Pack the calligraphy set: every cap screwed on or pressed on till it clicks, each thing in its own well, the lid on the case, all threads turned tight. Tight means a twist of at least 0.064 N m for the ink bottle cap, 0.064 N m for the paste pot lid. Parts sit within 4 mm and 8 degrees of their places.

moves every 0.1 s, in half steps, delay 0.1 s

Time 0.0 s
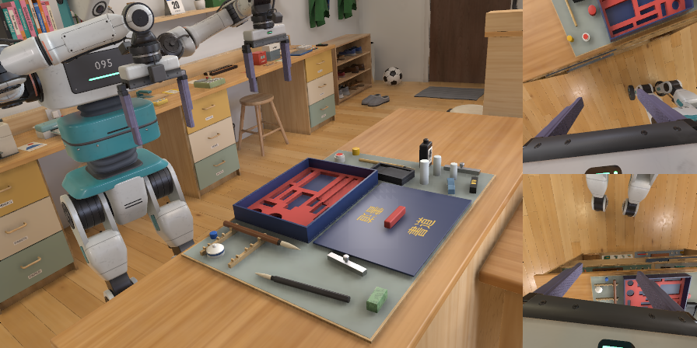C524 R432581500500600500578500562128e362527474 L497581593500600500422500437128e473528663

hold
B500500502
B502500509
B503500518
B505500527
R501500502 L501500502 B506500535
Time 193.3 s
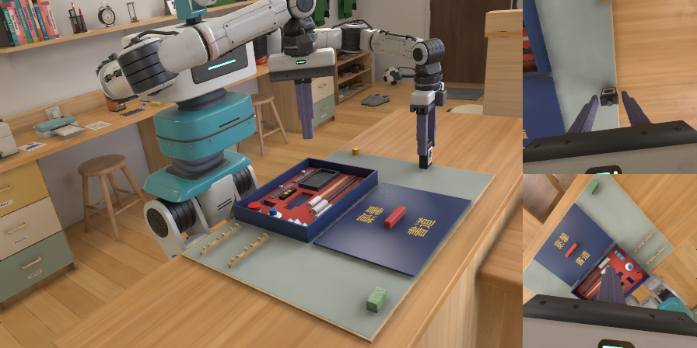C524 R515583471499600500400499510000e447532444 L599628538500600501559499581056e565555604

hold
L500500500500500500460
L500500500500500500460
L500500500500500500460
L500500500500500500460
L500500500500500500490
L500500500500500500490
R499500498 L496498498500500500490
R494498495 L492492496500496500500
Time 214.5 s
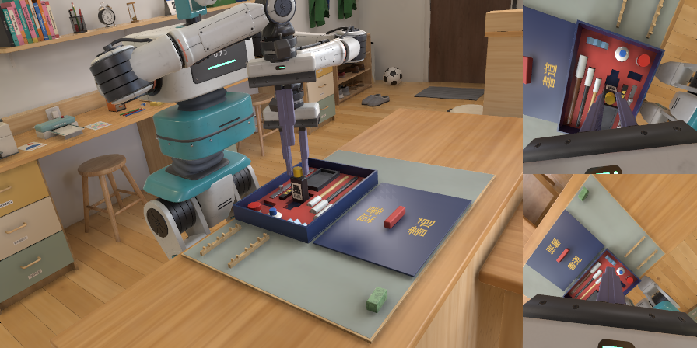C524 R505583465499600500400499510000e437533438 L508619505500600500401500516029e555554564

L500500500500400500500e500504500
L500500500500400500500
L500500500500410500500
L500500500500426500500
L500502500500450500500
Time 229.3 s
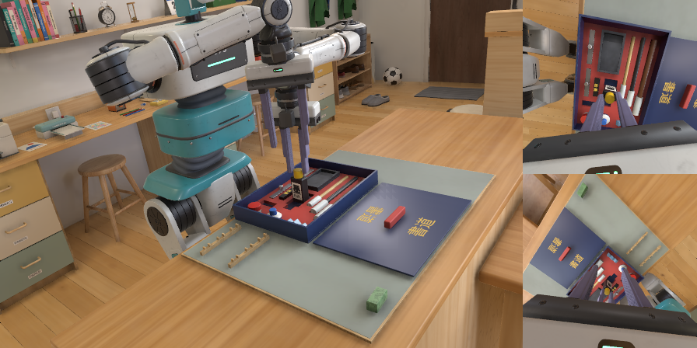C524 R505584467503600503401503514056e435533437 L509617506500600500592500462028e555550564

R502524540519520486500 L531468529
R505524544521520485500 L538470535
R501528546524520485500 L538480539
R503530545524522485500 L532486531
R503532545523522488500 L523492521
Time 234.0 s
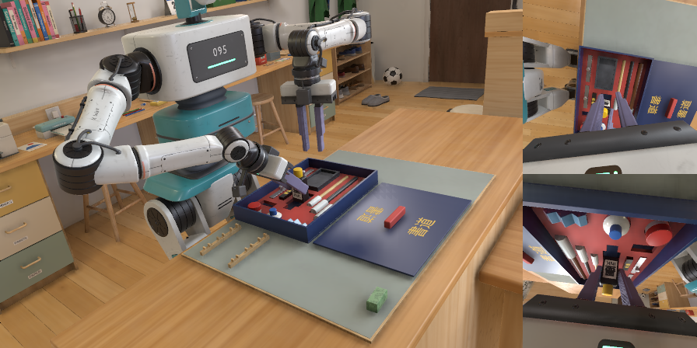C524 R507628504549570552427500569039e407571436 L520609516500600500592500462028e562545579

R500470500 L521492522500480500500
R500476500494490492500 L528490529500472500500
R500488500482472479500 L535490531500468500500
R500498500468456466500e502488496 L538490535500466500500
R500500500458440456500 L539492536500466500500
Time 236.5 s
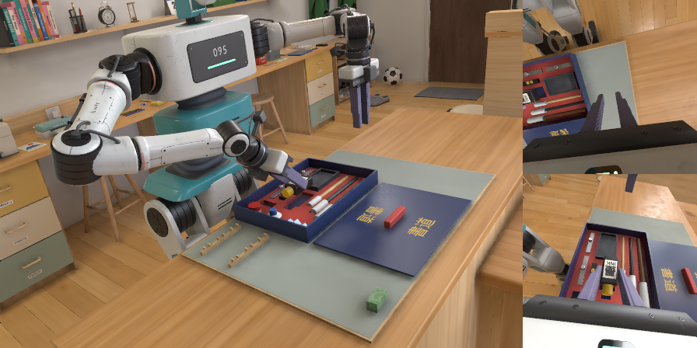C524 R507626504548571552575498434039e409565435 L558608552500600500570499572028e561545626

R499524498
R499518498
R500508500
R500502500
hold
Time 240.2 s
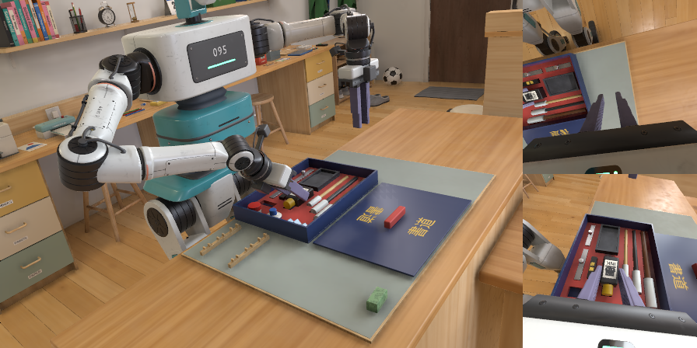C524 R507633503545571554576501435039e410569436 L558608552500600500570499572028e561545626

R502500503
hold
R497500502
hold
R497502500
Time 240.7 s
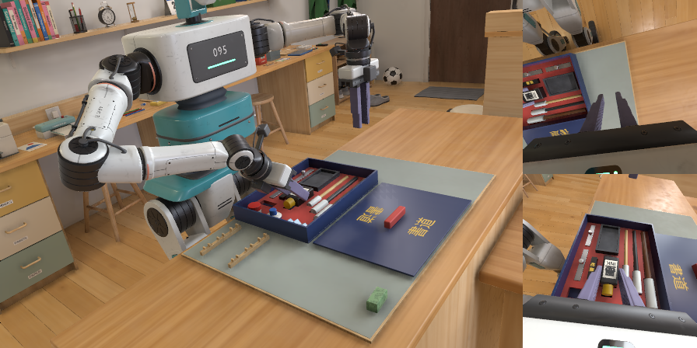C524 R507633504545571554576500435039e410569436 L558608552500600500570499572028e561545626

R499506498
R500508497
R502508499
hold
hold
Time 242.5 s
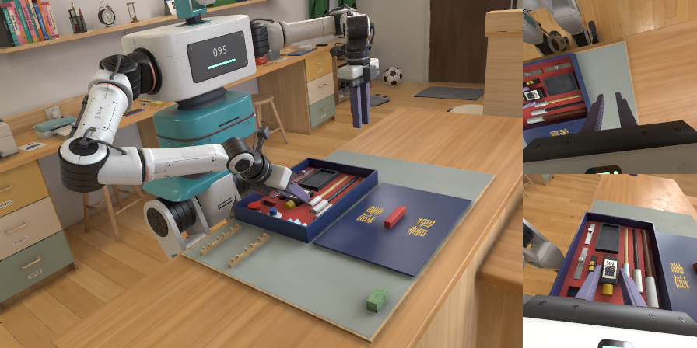C524 R507634503545571554576500435044e410570436 L558608552500600500570499572028e561545626

R502472496499498498500
R503472488495496496500
R507474475489494495500
R513478463483490493500
R517486453477486489500
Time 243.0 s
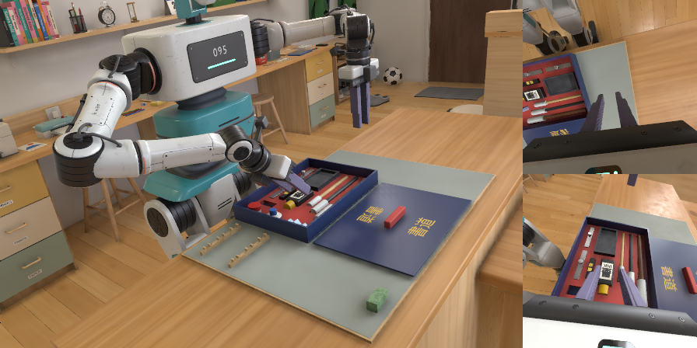C524 R508627500546572552578495437044e409566435 L558608552500600500570499572028e561545626

R519490444472484488500e505476494
R518490440472482488500
R520490439470482490500
R520492439470482490500
R521490438470482490500
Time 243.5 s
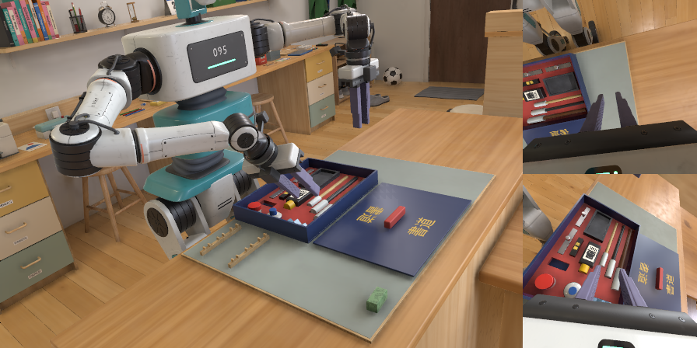C524 R513624485546579540585473454044e411561434 L558608552500600500570499572028e561545626

R520490436470480490500
R519490437470480492500
R520494439470482492500
R521496438470482492500
R520500439471480494500
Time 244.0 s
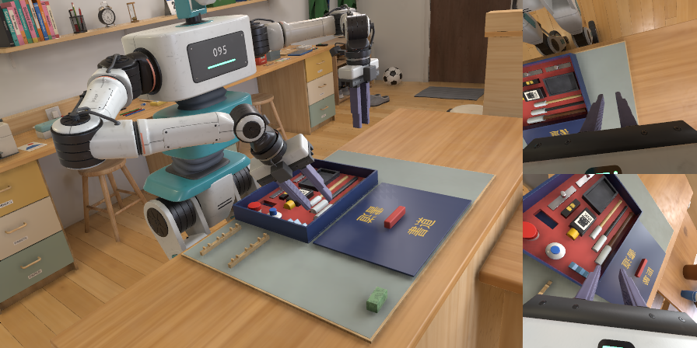C524 R518621468548584525588456481044e413557433 L558608552500600500570499572028e561545626

R520504439469480495500
R521508438469480495500e517488500
R520508439470480497500
R519508437470480497500
R519510437469480498500
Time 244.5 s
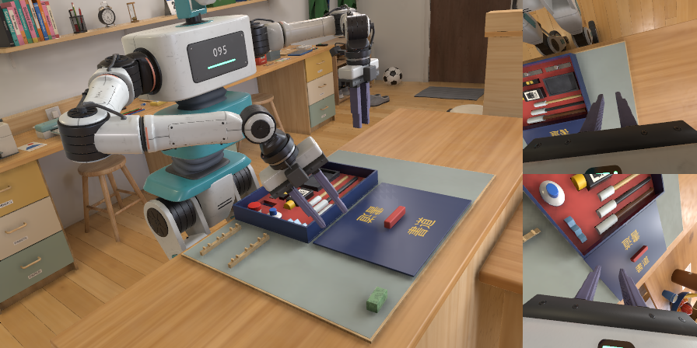C524 R524623451548587510586451512044e417555433 L558608552500600500570499572028e561545626

R519510437470480500500
R520508439470480500500
R520508439470480500500
R520508439468480501500
R520508436470480502500
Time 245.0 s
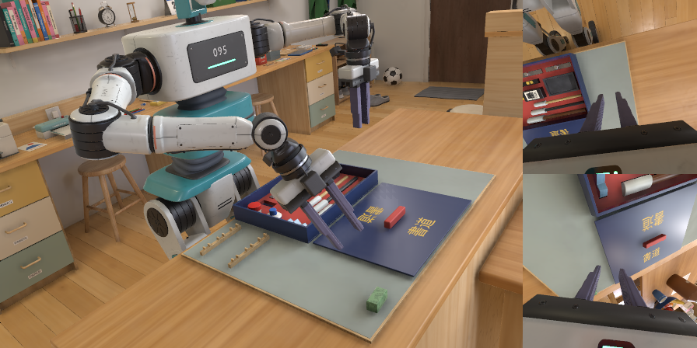C524 R529625433548588495581458542044e422555434 L558608552500600500570499572028e561545626

R520506436471480504500
R520506439471480504500
R520508439471480504500
R519508437469480505500
R520508439469480505500
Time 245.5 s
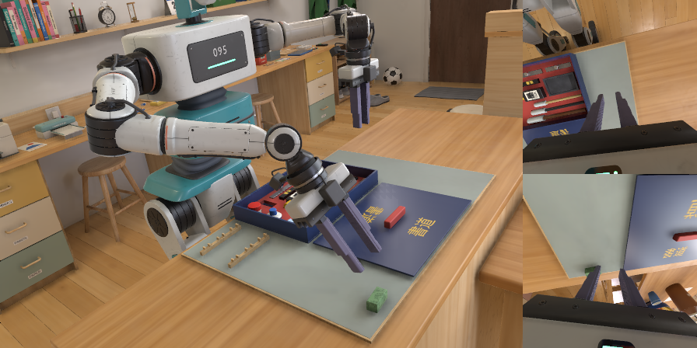C524 R534627416547586480571476566044e429555435 L558608552500600500570499572028e561545626

R518508443472482506500
R515508452476486505500
R510508463481490504500
R505508476488494504500
R503506488494496502500
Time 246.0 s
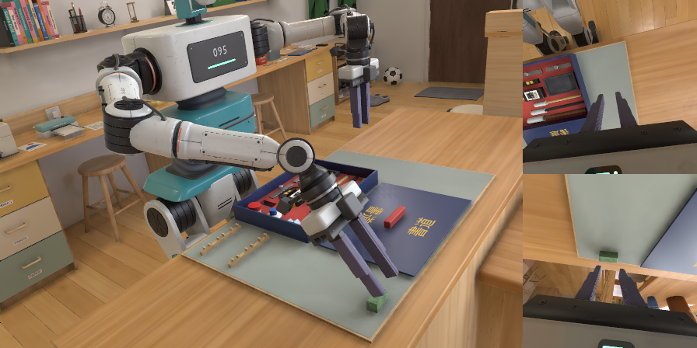C524 R538630402547582467560498580044e435556437 L558608552500600500570499572028e561545626

hold
hold
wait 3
R498500501500500500517
hold
R497502502
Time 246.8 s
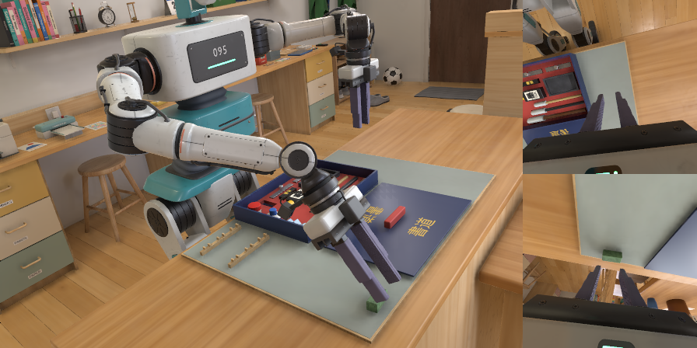C524 R539630401547581466559500581044e436556437 L558608552500600500570499572028e561545626

R495502504
R494504505
R492504506
R492506506502502499500
R492506506
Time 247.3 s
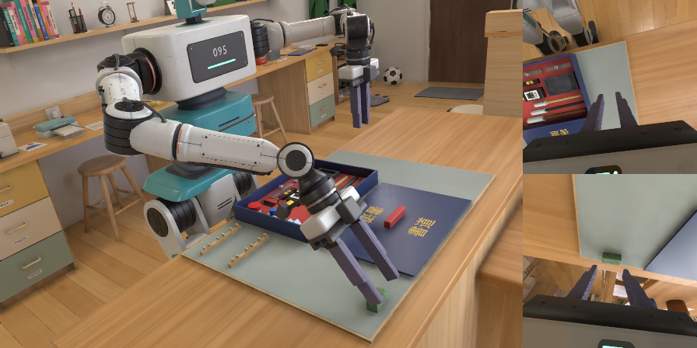C524 R537631402547581466559500581061e434556437 L558608552500600500570500572028e561545626

R494508505
R495512504
R497516502
R497516502
R498512501
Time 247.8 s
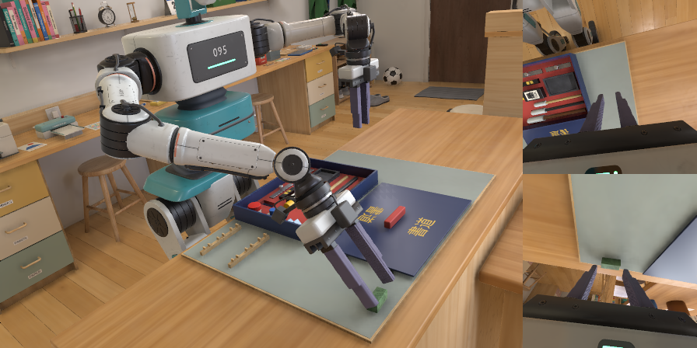C524 R536634403547581466559499581061e433557436 L558608552500600500570500572028e561545626

R500508500
hold
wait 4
R500500500500500500460 L500500500500500500540
R500500500500500500460 L500500500500500500540
R500500500500500500460 L500500500500500500540
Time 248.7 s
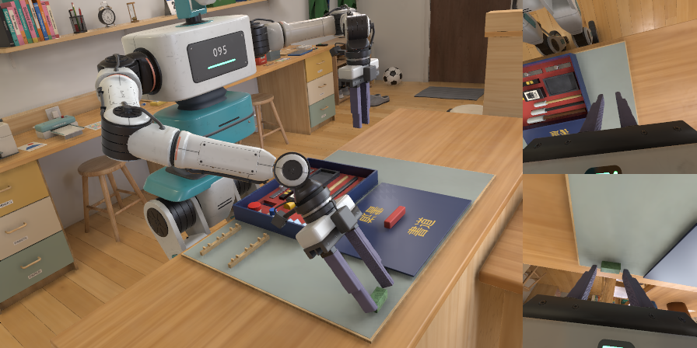C524 R535636403547581466559499581061e433558437 L558608552500600500570499572028e561545626

L500500500500500500540
R500500500500500500460 L500500500500500500540
R500500500500500500490 L500500500500500500532
R500500500500500500490
R500500500500500500490
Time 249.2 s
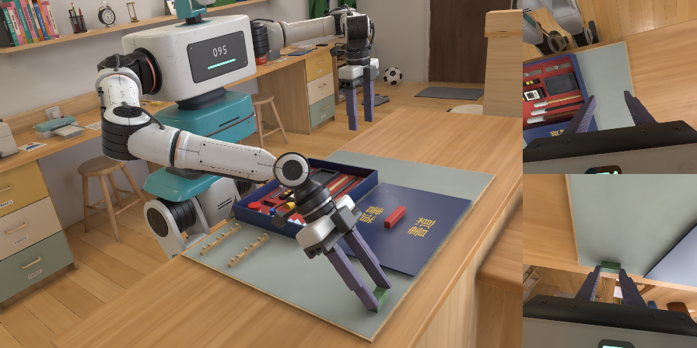C524 R535636403547581466559500581044e433558437 L558608552500600500570499572068e561545626

hold
hold
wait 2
R500496503 L501500494
R498492507500504500500 L500500483
R490486517500510500500 L501502464499498498500
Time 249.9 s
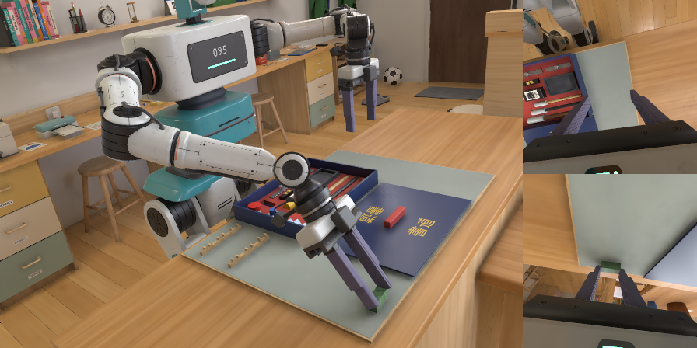C524 R535636403547581466559500581044e433558437 L558608551500600500570500572096e561545626

R484484532500516500500 L502502444496498498500
R475482548500522500500 L502504424496498498500
R468482561501530502500e499486498 L501506410498498497500
R464484566501534502500e511488502 L503510402496498495500
R465484570500536500500e518492504 L503514402496498495500
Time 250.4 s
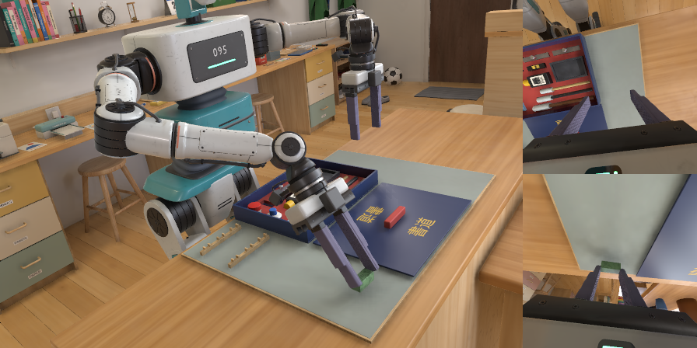C524 R530631413540581458573499569044e431555436 L558609534502600499568500573096e565546610

R461486573500536500500 L503516402495498496500
R461484573501536502500 L503518402494498495500
R461484573501536502500 L504524403495498494500e487502418
R461486573500536503500 L502528404496498495500
R461486573500536503500 L505530405495498496500
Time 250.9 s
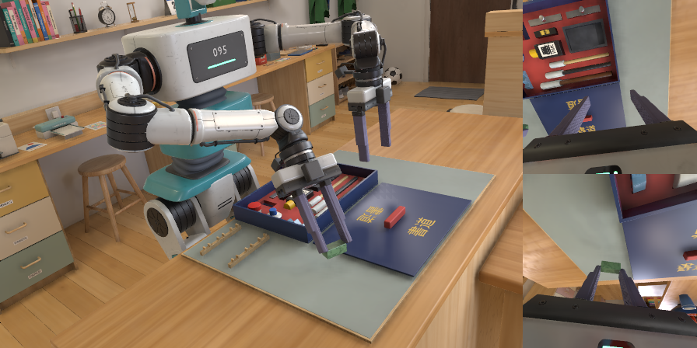C524 R520626433524581447591499541044e437555437 L559614508506600496567499574096e563547585

R463486574501536502500 L503534406494498495500
R461490575501536502500e548500525 L503538409494498495500
R461494575501536502500e553486528 L505538408494498495500
R461496575500536500500e555476532 L505538415495498496500
R461498575500536500500e555474534 L503536426495498496500
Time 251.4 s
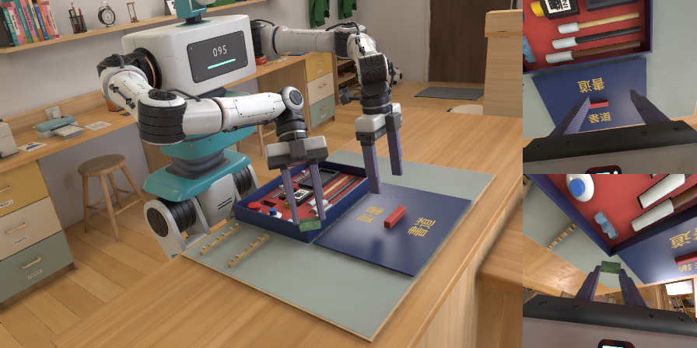C524 R509623453505581442600500508044e450555444 L559624482509599493565500576096e554552562

R461500575501536502500e551478537 L503530443
R461500575501536502500e548478539 L503520463498500497500
R461502575501536502500e548474542 L503510480498500497500
R462506577500536500500e547474545 L502506493
R462506577500536500500e542480544
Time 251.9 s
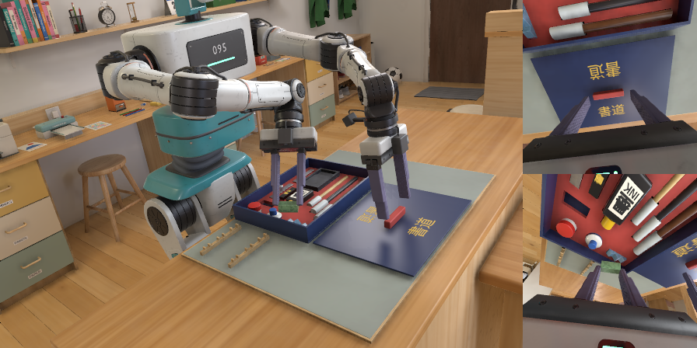C524 R498623474485581444597500474044e464548455 L559631468511599491565500576096e543555549

R462504577502536499500e539476546 L502496499e502494503
R464508576502534499500e534474547 Le500504500
R466514572501532502500e531478546
R472518560501528502500e525486541
R479524545500522500500
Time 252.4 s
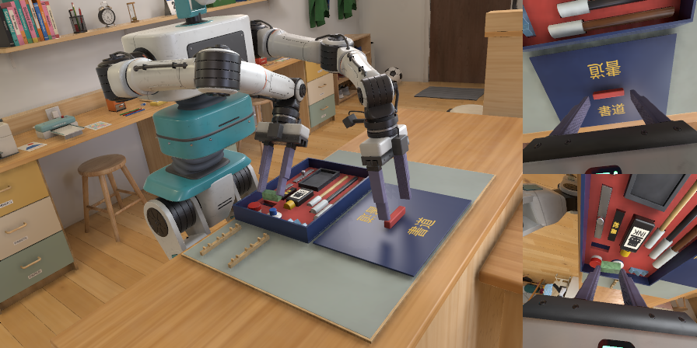C524 R488625495468581451583500445044e475542468 L560631468511599491564500576096e543556549

R486524528502514499500
R494520512
R500514503
R501508502500500500500
hold
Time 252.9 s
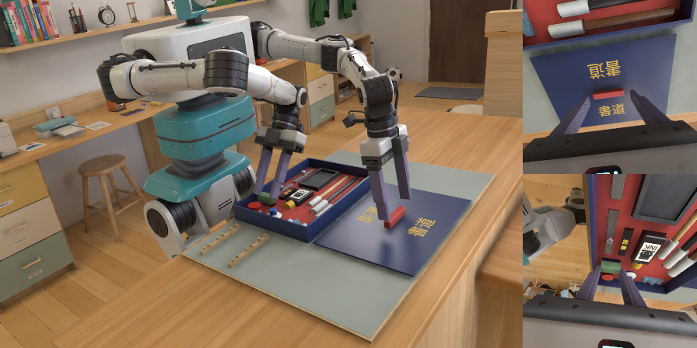C524 R485631502463581456577500436044e477544472 L560631468511599490564500576096e543556549

hold
R500498500
hold
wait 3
R499502498
R500506500
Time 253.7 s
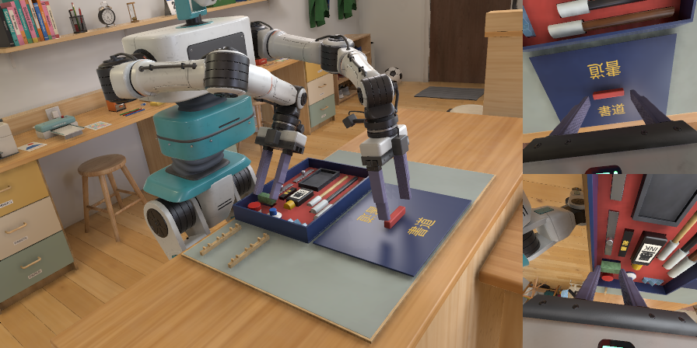C524 R485631502463581455577500436044e478544472 L560631468511599490564500576096e543556549

R500508500
R500510500
R500512500
R500512500
R500510500
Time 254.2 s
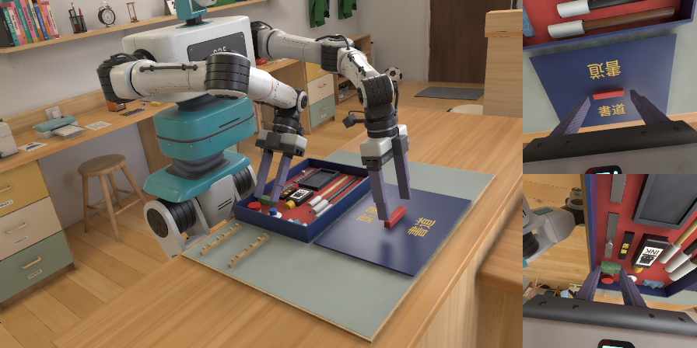C524 R485633502463581456577500436044e478546472 L560631468511599490564500576096e543556549

hold
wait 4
R499502498500500500510
R499502498500500500505
hold
hold
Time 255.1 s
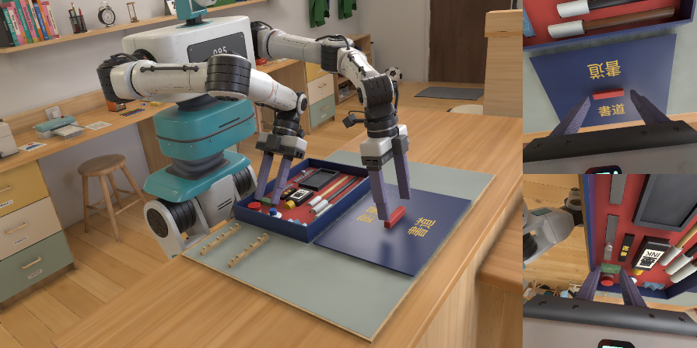C524 R485635502463581455577499436044e478547473 L560631468511599490564500576096e543556549

hold
R498500501
R498496501
R498492501
R498482501
R500472503
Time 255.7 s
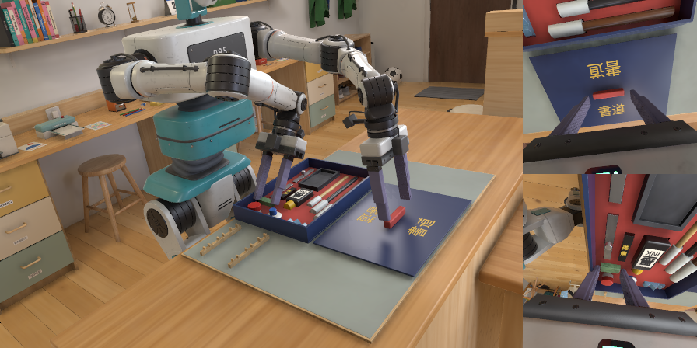C524 R485634501463581455577499436048e478546472 L560631468511599490564500576096e543556549

R500462503
R500454500e496468495
R499454496501498502500e494454495
R497460490504498502500e489448491
R492468479508494501500
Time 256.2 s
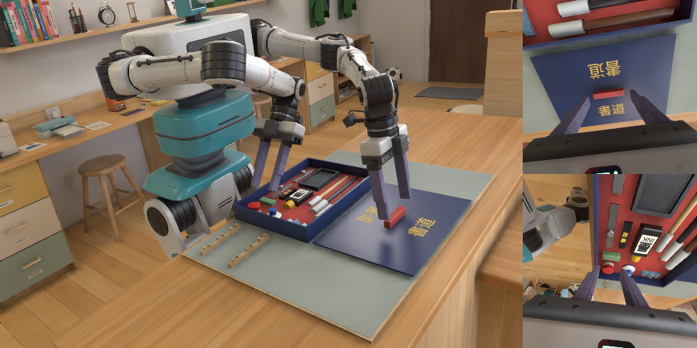C524 R485624501463582455577500436049e477538471 L560630468511599490564500576096e543556549

R487472462514488499500
R481480447519484499500
R479488436520480497500
R478490432520478497500
R478490432523476498500
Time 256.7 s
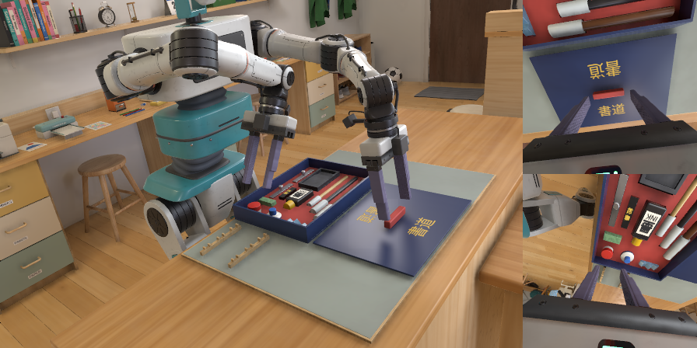C524 R481618490470588463584507447049e464530456 L560631468511599490565500576096e543556549

R478490429522476496500
R478490429521476495500
R477490435519476496500
R480490443515480497500
R487494455510484497500
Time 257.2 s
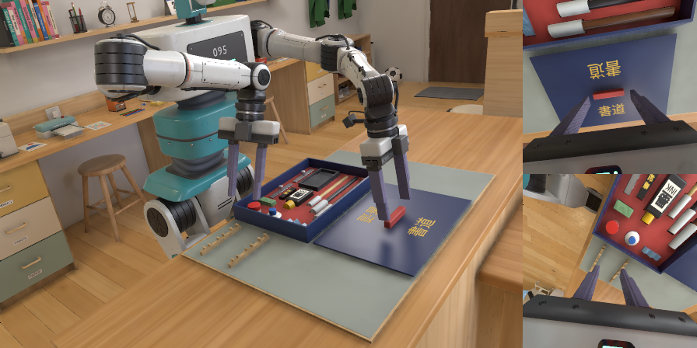C524 R475615471480595477595512470049e435529438 L560631468511599490565500576096e543556549

R490496470508488497500
R494498485504494499500
R498498494
hold
hold
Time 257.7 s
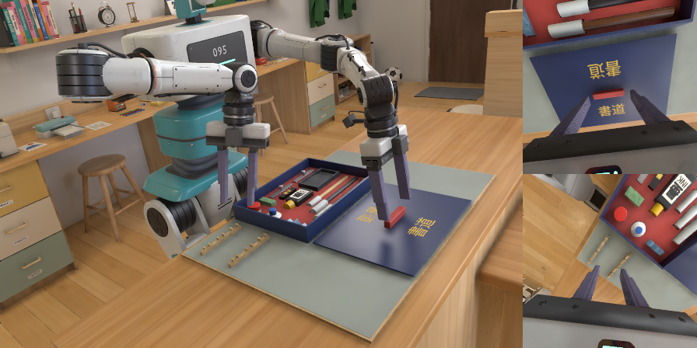C524 R472614464484597482597512479049e423530435 L560631468511599490564500576096e543556549

hold
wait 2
L500502497
L500506497
L500510497
L500514497500498500500
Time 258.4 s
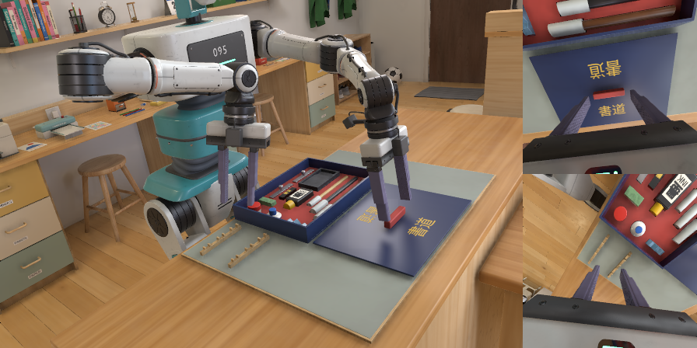C524 R472614464484597481597512479049e423530435 L560631468511599490564500576096e543556548

L500520497
L500522497
L499522498
L500516500
L500508500
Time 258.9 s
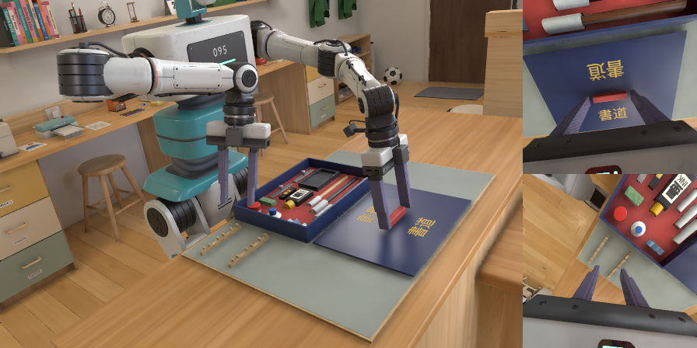C524 R472614464484597481597512479049e423530435 L559636467511599491564500577096e541559547

L500502500
hold
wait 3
L500500500500500500460
L500500500500500500460
L500500500500500500460
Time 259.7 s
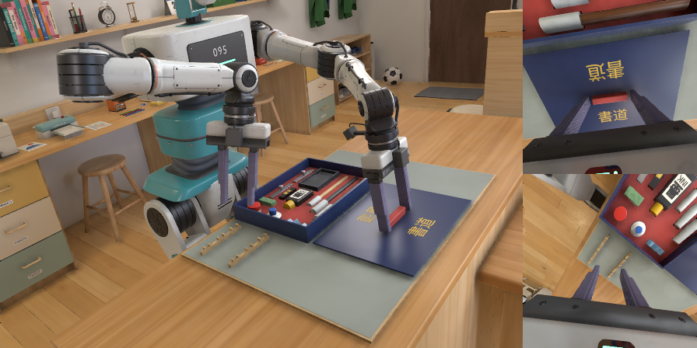C524 R472614464484597481597512479049e423530435 L560637467511599491564500577096e541560547

L500500500500500500460
L500500500500500500490
L500500500500500500490
L500496500500500500490
L500490500
L500476500
L500462500
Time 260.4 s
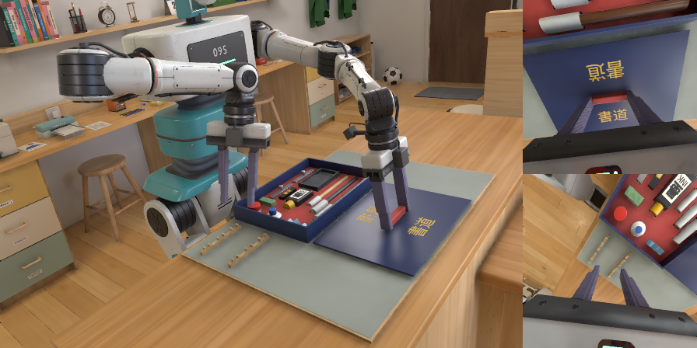C524 R472614464484597481597512479049e423530435 L560637467511599491564500577080e541559547

L495450504
L489446508e519468516
L477454519e527468527
Re501494502 L460466534
L445480547
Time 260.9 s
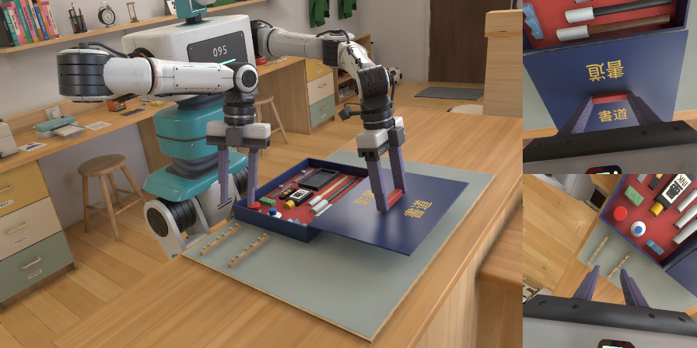C524 R472614464484597481597512479049e423530435 L557625469512599490564500577080e546553551

L434490555
L426498561
L424500563
L424500563
L423500564
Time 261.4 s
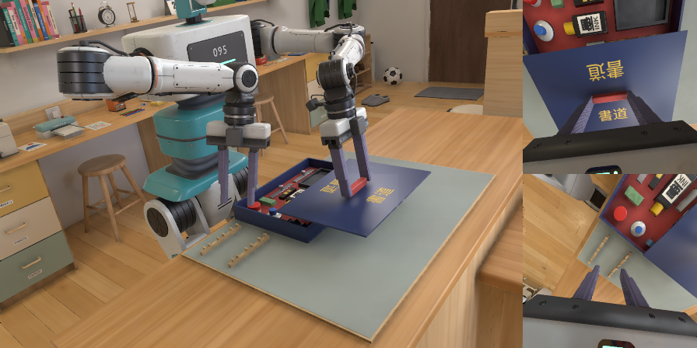C524 R472614464484597481597512479049e423529435 L539622484512599490564500577080e554551563

L424500563e509496516
L426500561
L433504554
L444508546
L462510533
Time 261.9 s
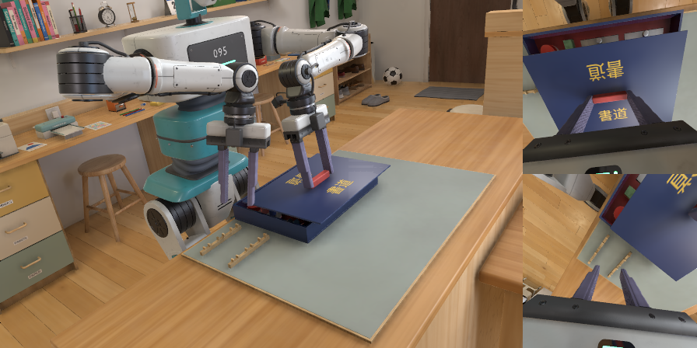C524 R472614464484597481597512479049e423530435 L519623501512599490564500577080e557552567

L479510518
L490508507
hold
L499498498500502500500
hold
